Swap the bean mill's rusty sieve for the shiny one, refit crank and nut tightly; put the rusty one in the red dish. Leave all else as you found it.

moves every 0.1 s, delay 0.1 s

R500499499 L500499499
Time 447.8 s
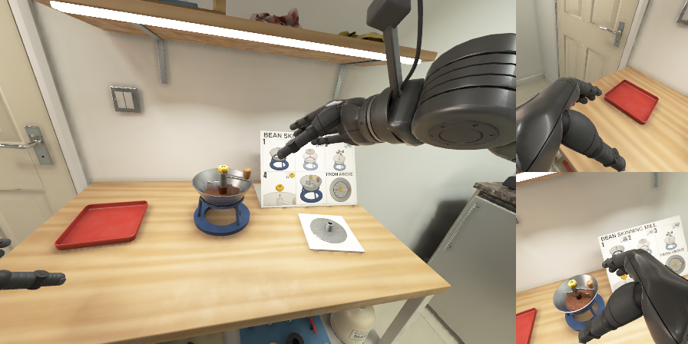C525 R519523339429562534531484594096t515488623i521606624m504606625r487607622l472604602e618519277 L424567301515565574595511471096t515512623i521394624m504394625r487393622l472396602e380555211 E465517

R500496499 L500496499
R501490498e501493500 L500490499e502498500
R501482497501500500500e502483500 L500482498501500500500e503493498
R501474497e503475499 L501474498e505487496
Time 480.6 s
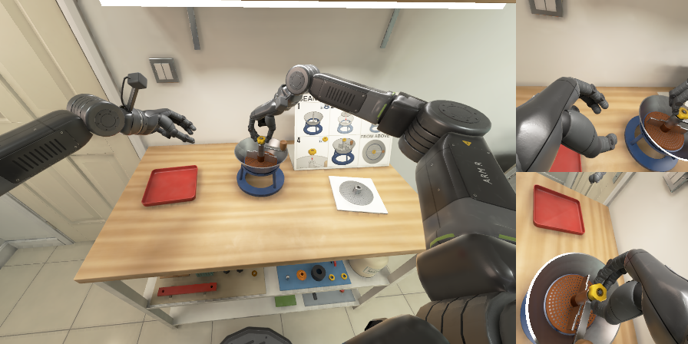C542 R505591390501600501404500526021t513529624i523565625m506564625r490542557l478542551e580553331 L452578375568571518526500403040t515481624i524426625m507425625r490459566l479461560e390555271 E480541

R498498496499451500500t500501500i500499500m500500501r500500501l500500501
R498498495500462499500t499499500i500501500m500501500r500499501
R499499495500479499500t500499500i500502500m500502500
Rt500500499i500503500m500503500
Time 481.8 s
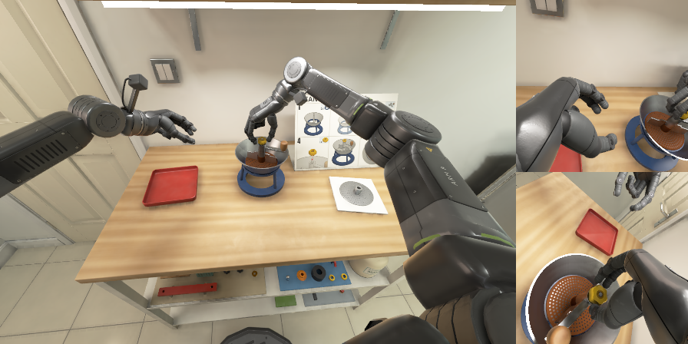C542 R505591389501600500400501508033t514523624i523570625m506570625r490541559l478541553e580555331 L452579375568571518526500403040t515481624i524426625m507425625r490459566l479461560e390555272 E480541

R500498499501551501500t501501500r500500502l500500502
R498499499501549501500r500500502l500500502
R499499499500550501500r500500502
R499499499500551500500m501500500r500500502
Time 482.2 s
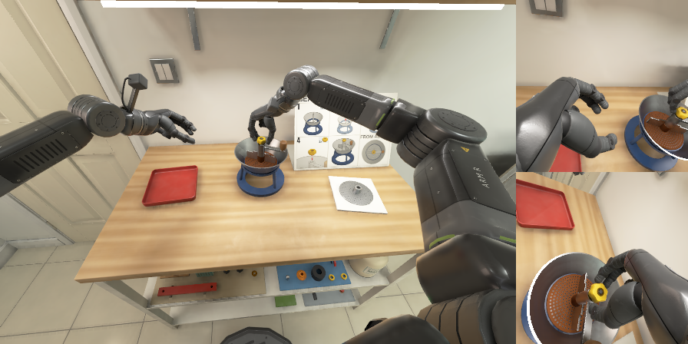C542 R505591389500600500427500569032t514523624i523570625m506570625r490540562l478540556e587550328 L452578375568571518526500403040t515481624i524426625m507425625r490459566l479461560e390555272 E480541

R500498499500554500500r500500502l500500502
R500498499501557500500r500500502
R500498499500560500500r500500502
R500498499500561500500r500500502l501500501
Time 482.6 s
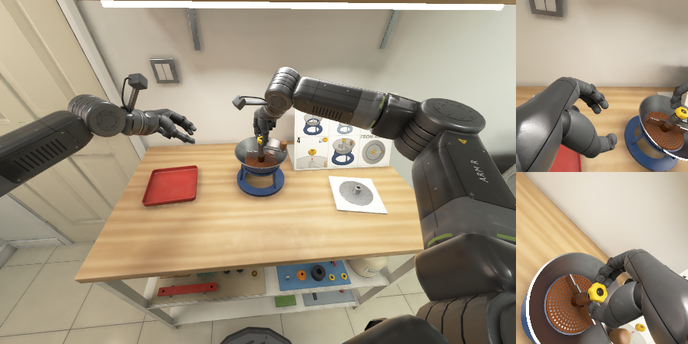C542 R505591389500600500491500600032t515523624i523570625m507570625r490540565l478540558e578547331 L452578375568571518526500403040t515481624i524426625m507425625r490459566l479461560e390555272 E480541

R499498498500562499500l501500501e444494512
R500499498500562499500
R500499497500561499500t500502500i500497500m500496500e439490504 Le501500501
R500500497499554499500t501499500i500495500m500495500e443485499 Le501502501
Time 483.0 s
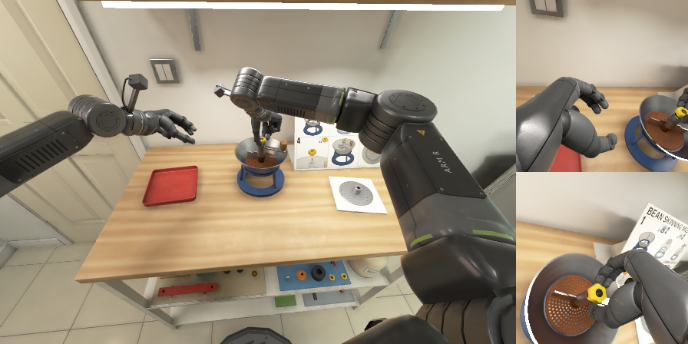C542 R506591390499600501566500575032t514523624i523570625m507570625r490540566l479540559e557545335 L452579375568571518526500403040t515481624i524426625m507425625r490459566l479461560e390555272 E480541

R500498497500543499500i500495500m500495500e453484496
R500498497500525500500i500495500m500495500
R501498498500511500500i500499500m500499500
R501498498t500505500i500498499m499497499r500500499
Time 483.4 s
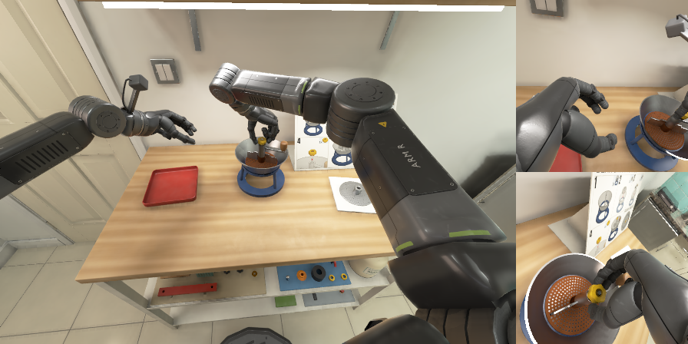C542 R506591389500600501594500534028t515523624i524565626m507565626r490540566l479540559e546541334 L452579375568571518526500403040t515481624i524426625m507425625r490459566l479461560e390555272 E480541

R500499499500495500500t500511498i499495498m499495497r500500497l500500498e501495499
R500499499500475500500t501517496i499492497m499493496e520484498
R500499500500454500500m500494497r500500497l501500497
R500499499499441500500t502514497i499491498m500493498r500500497
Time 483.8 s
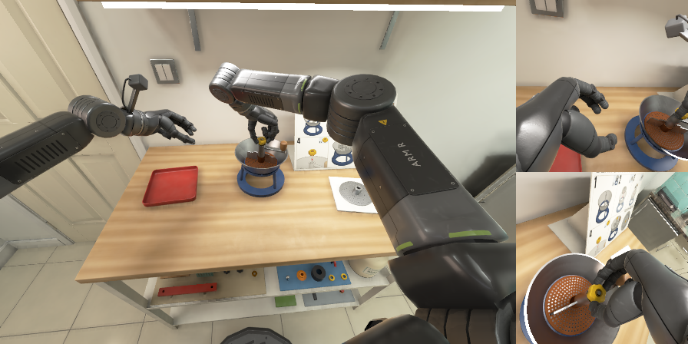C542 R506591389500600501586499551021t515528623i524564625m506563624r490540564l479540557e553536333 L452579375568571518526500403040t515481624i524426625m507425625r490459566l479461560e390555272 E480541

R500498499499438500500t501508498i499493498m500496499r500500497l501501498
R499498499500438500500r500500497l500500498
R499499498500439500500t501509498i499492498m500495498r500500497l500500498e552507490
R498499497500440500500t501511497m500494498l500500498
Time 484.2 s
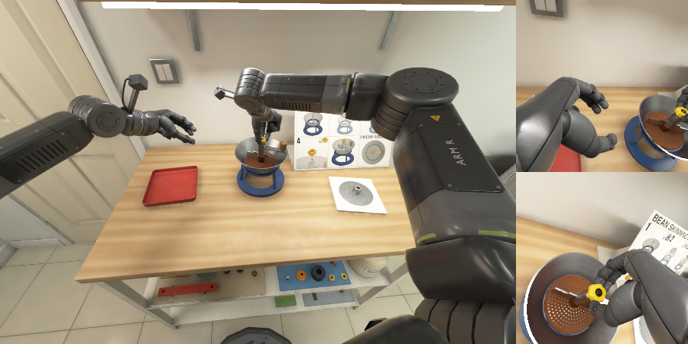C542 R505591390501600500522500598021t515527624i524564625m506563625r490540560l479540554e574537331 L452579375568571518526500403040t515481624i524426625m507425625r490459566l479461560e390556272 E480541

R498498497500442501500t501514497i499490498m500493498r500501497l500501498
R498499497500445501500l500501498
R499499497499449501500t502512497m500492497e518514495
R498499497499452500500i498489497r499501499l500501499
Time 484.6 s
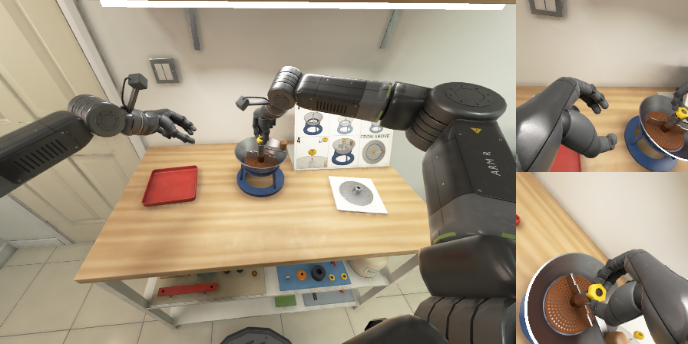C542 R505590389501600501449500586021t514529624i524565626m506563625r491541557l479541552e586542327 L452579375568571518526500403040t515481624i524426625m507425625r490459566l479461560e390555271 E480541

R498499496499453500500
R498499496499453500500e488524508
R499499496499449500500t503513496i499490497r500502499e477533512
R499499496499447500500t503512497m500493497r500501499e462531516
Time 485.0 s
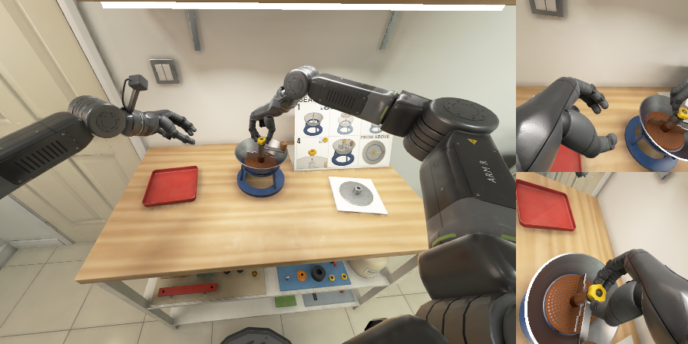C542 R505591390501600501408501539021t514528624i523564626m506563625r490542556l478542551e583551330 L452579375568571518526500403040t515481624i524426625m507425625r490459566l479461560e390556271 E480541

R500499495498448500500t501506499i499495499m500497499e452519516
R500499495498453500500t499500500i499500500m500501500r500499500e448501513
R500499495498466500500t500499500i500501500m500501500e457495508
Rt500499500i500502500m500502500e474497505 Le501498500
